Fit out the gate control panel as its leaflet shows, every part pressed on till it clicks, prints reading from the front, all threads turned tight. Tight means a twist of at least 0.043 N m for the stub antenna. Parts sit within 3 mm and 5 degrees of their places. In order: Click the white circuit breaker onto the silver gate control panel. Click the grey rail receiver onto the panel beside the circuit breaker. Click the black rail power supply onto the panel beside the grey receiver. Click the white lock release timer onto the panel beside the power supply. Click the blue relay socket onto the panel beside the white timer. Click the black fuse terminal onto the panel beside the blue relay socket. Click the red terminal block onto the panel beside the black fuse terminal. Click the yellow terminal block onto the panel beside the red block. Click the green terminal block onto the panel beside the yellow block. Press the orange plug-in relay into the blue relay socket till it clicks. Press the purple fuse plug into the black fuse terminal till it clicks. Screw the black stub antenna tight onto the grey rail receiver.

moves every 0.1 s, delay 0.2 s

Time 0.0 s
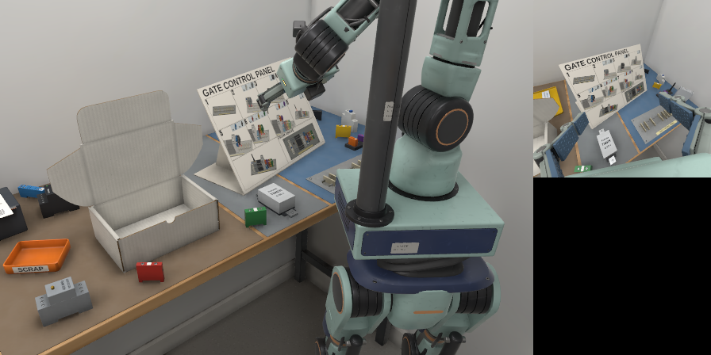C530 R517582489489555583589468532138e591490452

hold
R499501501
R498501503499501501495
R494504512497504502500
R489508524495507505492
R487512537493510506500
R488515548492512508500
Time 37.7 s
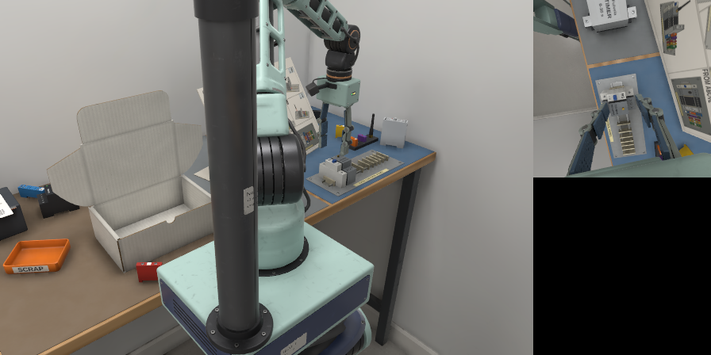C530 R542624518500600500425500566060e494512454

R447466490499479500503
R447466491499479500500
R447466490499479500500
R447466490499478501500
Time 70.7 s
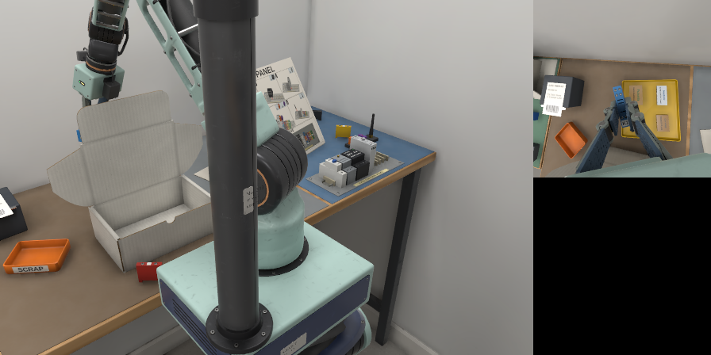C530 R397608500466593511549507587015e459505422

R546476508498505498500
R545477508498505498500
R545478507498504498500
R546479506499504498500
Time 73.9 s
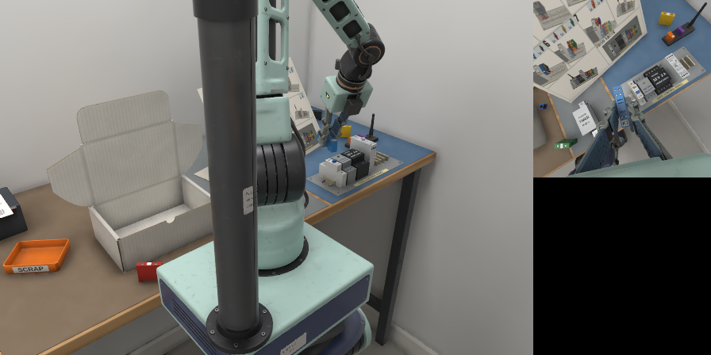C530 R540616503484591539592499538015e499498431

hold
B499497501
B498494502
B496491504
R501500500500500501500 B495488505
R500500499 B494484506
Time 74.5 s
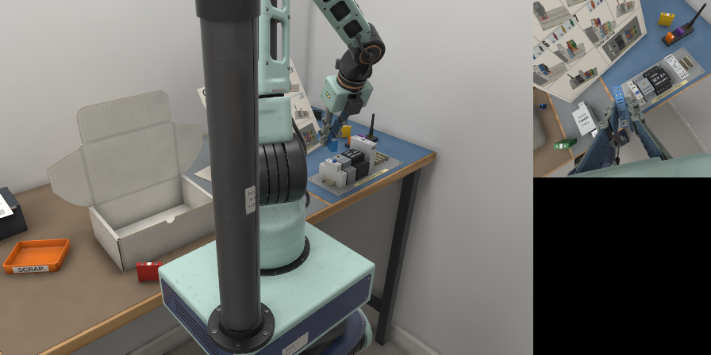C530 R541616503484591539592499539015e501498431

B494482507
B493479508
B491477509
B490474510
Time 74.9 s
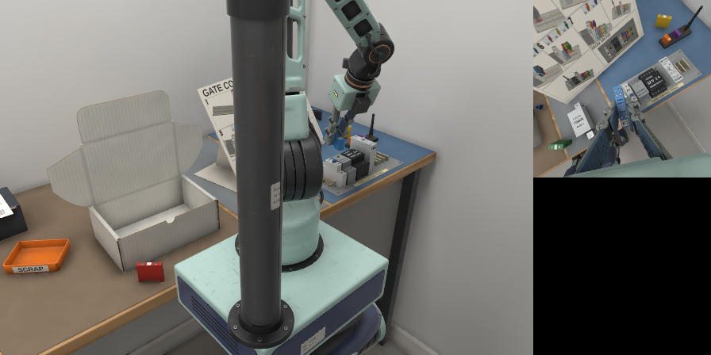C530 R546616507483591539591500540015e508498434

B490472511
B489469512
B488467513
B488466513
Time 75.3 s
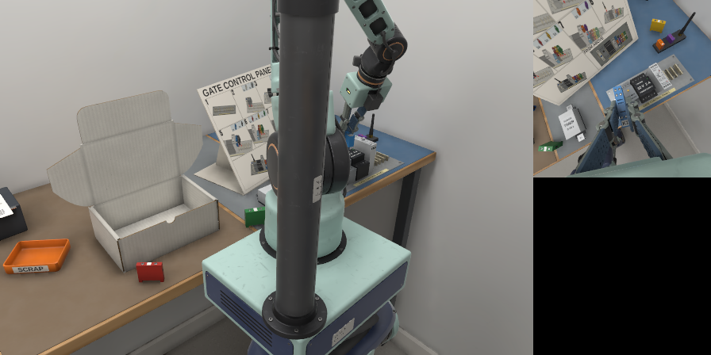C530 R554616512482591538590500543015e518498439

B487465514
B487463514
B486462515
B486462515
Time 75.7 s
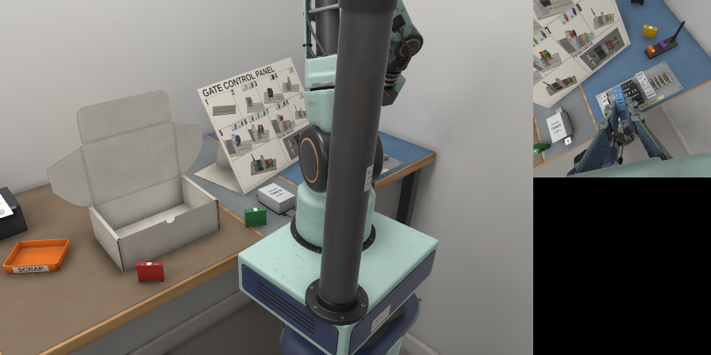C530 R564616520480591537588500547015e531498445

B486461515
B486460515
B486460516
B485460516
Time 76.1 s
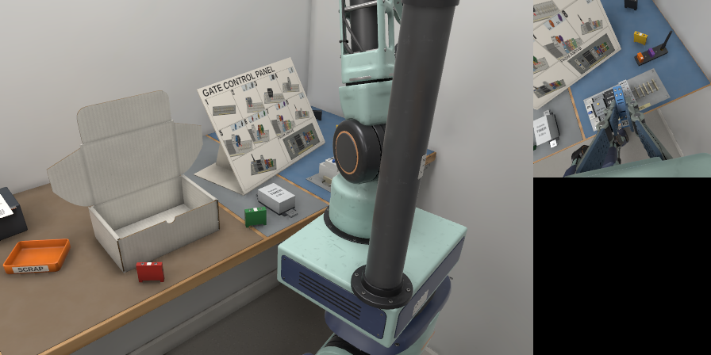C530 R575616529478591536586500551015e546498453

B486461515
B486461515
B486461515
B486463515
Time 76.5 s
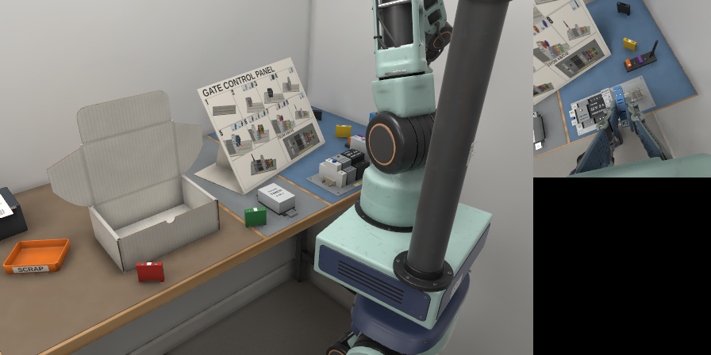C530 R585616538477591535584500555015e559498461

B487465514
B488466513
B489468512
B489471511
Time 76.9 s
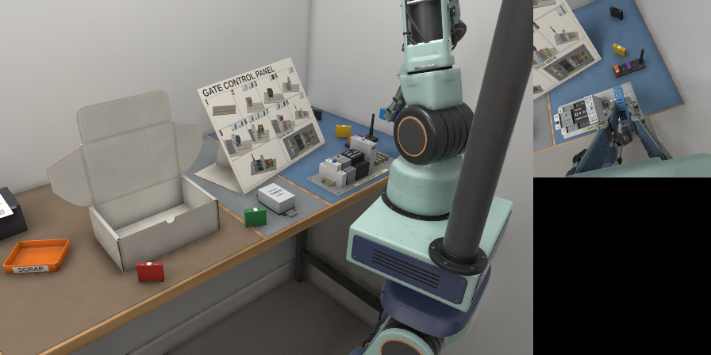C530 R594616548475591534581500559015e572498469

B490473511
R500500500 B491475510
B492477509
B492479508
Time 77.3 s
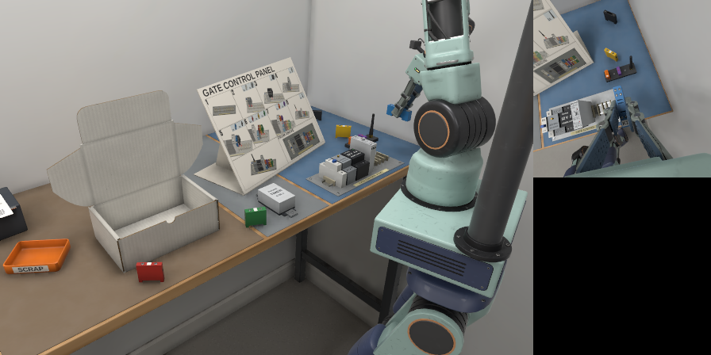C530 R601616555474591534579500561015e581498476

B493482507
B495486505
B496489504
B497492503
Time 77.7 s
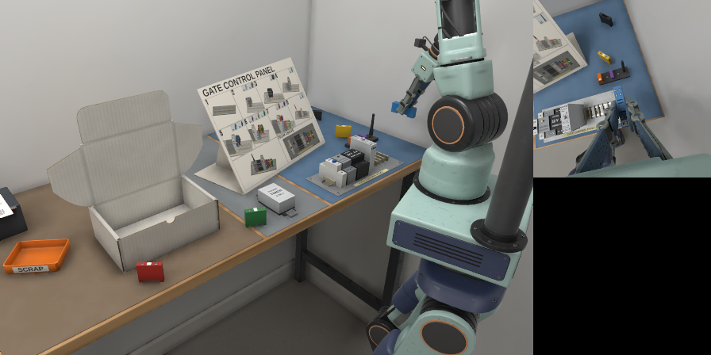C530 R606616561473591533578500563015e587498481

B498495502
hold
hold
hold
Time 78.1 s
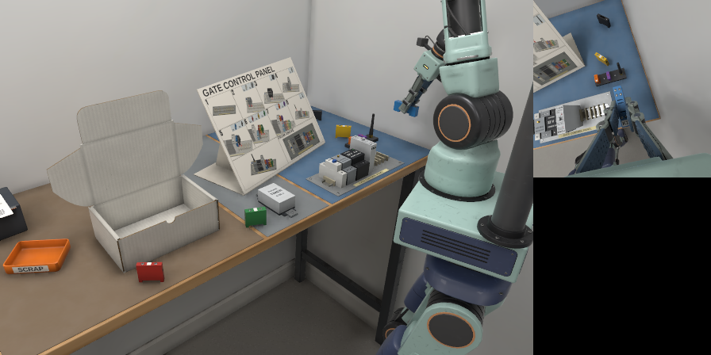C530 R608616563473591533577500564015e589498482

hold
hold
R500499500
R500498500
R500495500
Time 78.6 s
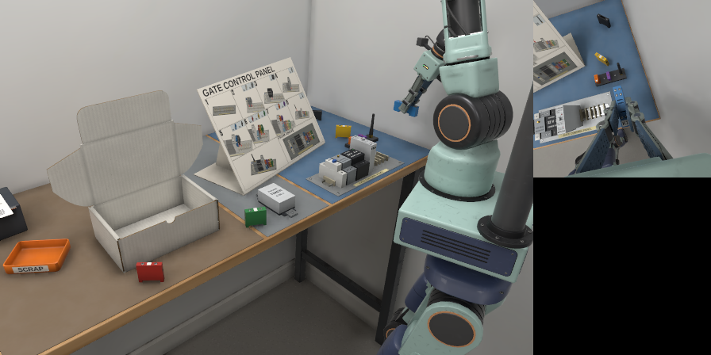C530 R608616563473591533577500564015e589498482

R500495500
R499505500
R498519500
R497538500
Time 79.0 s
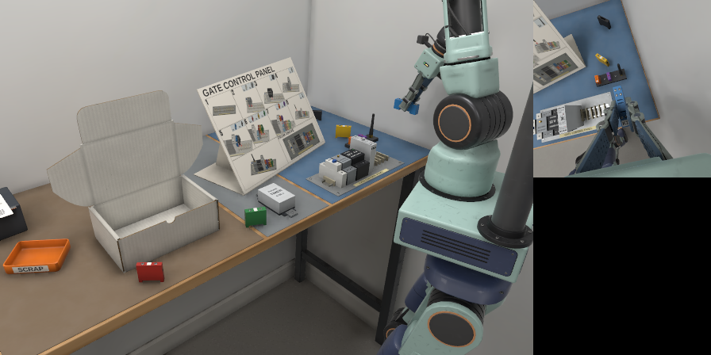C530 R607615563473591533577500564015e589498482

R496550500
R497556500
R498553499500499500500
R498541499
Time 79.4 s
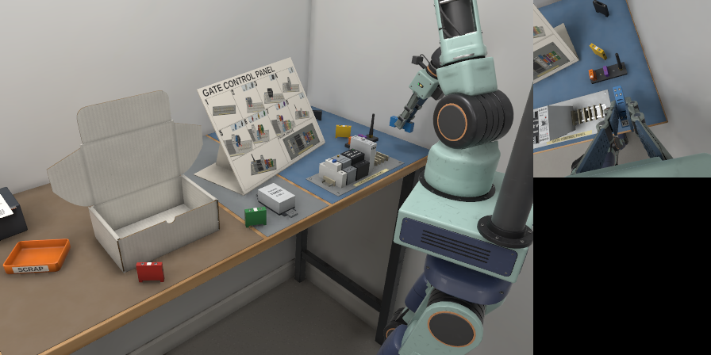C530 R606635563473591532577500564015e587505496

R499527499
R499514499
R500506500
hold
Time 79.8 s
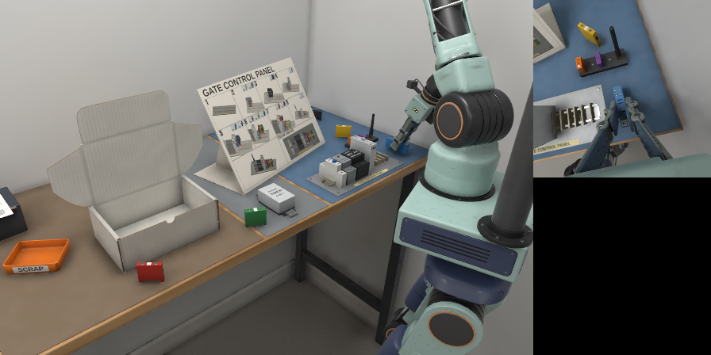C530 R606648562473591532577500564015e588512506

R500500500
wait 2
R500501500
R500503500
R500504500
R500504500
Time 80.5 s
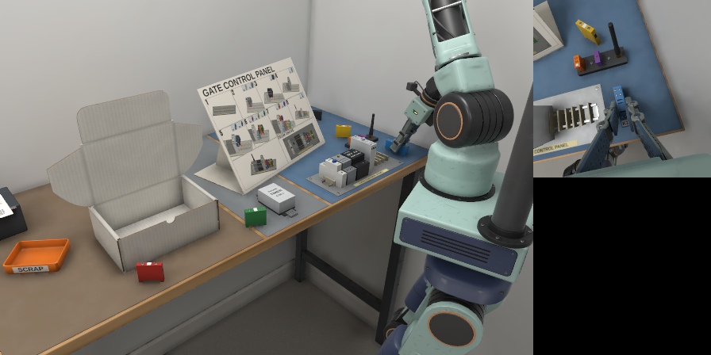C530 R606649563473591532577500564015e588513507

R500503500
R500503500
R500500500
hold
